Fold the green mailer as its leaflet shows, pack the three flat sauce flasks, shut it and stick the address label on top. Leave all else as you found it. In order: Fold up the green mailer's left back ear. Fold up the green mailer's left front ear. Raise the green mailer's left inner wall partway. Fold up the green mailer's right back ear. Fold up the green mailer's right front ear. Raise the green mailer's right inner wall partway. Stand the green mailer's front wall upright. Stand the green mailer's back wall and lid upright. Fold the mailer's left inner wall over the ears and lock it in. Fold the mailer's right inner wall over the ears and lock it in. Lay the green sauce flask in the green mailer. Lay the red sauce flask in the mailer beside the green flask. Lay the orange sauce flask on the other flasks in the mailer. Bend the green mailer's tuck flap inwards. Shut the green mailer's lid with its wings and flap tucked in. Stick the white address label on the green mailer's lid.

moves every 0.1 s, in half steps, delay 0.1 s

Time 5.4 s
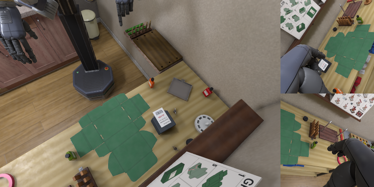C564 R414605345500600500521500402096t515488623i521606624m504606625r487607622l472604602e400614418 L496612404503599488506512599072t515512623i515394624m506456575r490460566l479461560e516626478

L537534423492538492500e487564410
L533556415494540492500e476568406
L522580411498542493500e465572407
L507604411502544492500e454570409
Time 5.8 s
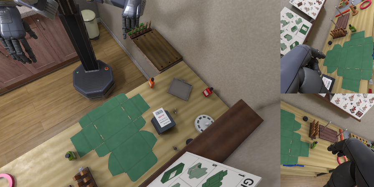C564 R414605345500600500521500402096t515488623i521606624m504606625r487607622l472604602e400614418 L504622386502598482535516592072t515512623i515394624m506456575r490460566l479461560e511641458

L490624413506544493500e446568417
L474638422508546494500e440566426
L458646434510548492500e436562435
L444648449510548494500e435556447
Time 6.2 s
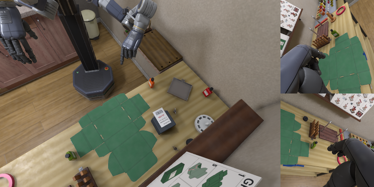C564 R414606345500600500521500402096t515488623i521606624m504606625r487607622l472604602e400614418 L502651367501599487565509575072t515512623i515394624m506456575r490460566l479461560e498655441

L437642464511546497500e436548458
L433630478511542497500e442542467
L436612491509538496500e450536476
L445592499507532498500e459528484
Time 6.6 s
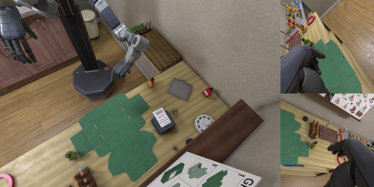C564 R414606345500600500521500402096t515488623i521606624m504606625r487607622l472604602e400614418 L488682360500600496587502550072t515512623i515394624m506456575r490460566l479461560e485665434

L456568504506524499500e468518488
L472542505504514501500e480510491
L485518503502508500500
L495504503500502500500
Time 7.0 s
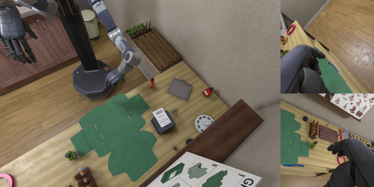C564 R414605345500600500521500402096t515488623i521606624m504606625r487607622l472604602e400614418 L480695360500600500594500535072t515512623i515394624m506456575r490460566l479461560e480668433

hold
hold
hold
hold
hold
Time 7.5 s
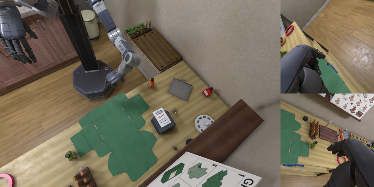C564 R414605345500600500521500402096t515488623i521606624m504606625r487607622l472604602e400614418 L480695360500600500594500535072t515512623i515394624m506456575r490460566l479461560e480668433

L495496503
L495494503
L495496503
hold
hold
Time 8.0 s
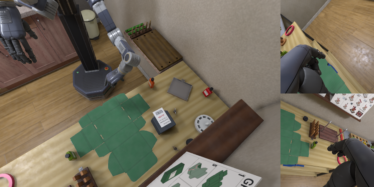C564 R414605345500600500521500402096t515488623i521606624m504606625r487607622l472604602e400614418 L480695361500600500594500535072t515512623i515394624m506456575r490460566l479461560e480668433

hold
R498500501
R499504498495500503500
R500508492492500506500e498522493
R503514488489500512500e495532486
R504520484486498515500e495540486
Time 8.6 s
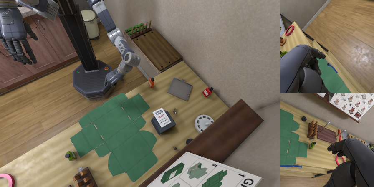C564 R414607343496600496521497402096t515488623i521606624m504606625r487607622l472604602e400618417 L480695361500600500594500535072t515512623i515394624m506456575r490460566l479461560e480669433

R509526482483496519500e492550484
R515532479480494522500e488558481 Le501496496
R521542480477492525500e486564480
R529552484477488527500e481574483
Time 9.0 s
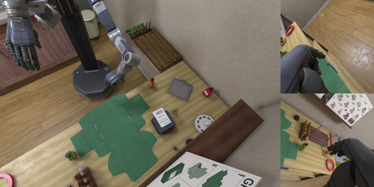C564 R417613338481597482526487404096t515488623i521606624m504606625r487607622l472604602e398630413 L480695360500600500594500535072t515512623i515394624m506456575r490460566l479461560e480668433

R538564489478484532500e477578486
R543576492479480534500e468580486
R544592498482476533500e462584487
R540612504487474528500e451588488
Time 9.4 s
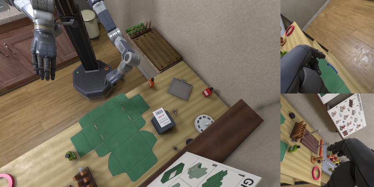C564 R425628335462585463542480411096t515488623i521606624m504606625r487607622l472604602e392648410 L480695361500600500594500535072t515512623i515394624m506456575r490460566l479461560e480669433

R527630507495472521500e437588487
R500642508506476508500e420586482
R468640513516484492500e402582480
R446624520526490479500e397572485
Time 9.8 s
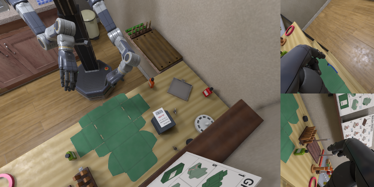C564 R429657336460580455560486421096t515488623i521606624m504606625r487607622l472604602e374667407 L480695361500600500594500535072t515512623i515394624m506456575r490460566l479461560e480668433

R441606533531494473500e401562494
R447590547534496471500e408552504
R455578557533496473500e419544511
R464564563530496477500e428538517
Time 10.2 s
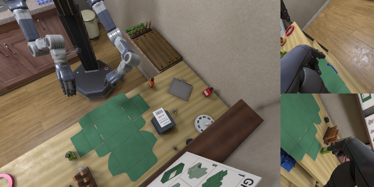C564 R419681344479594473562492422096t515488623i521606624m504606625r487607622l472604602e354680408 L480695360500600500594500535072t515512623i515394624m506456575r490460566l479461560e480668433

R472552565530496478500e439532520
R479540563527496482500e452526521
R484528556522496485500e464520520
R489518545517496488500e473514518
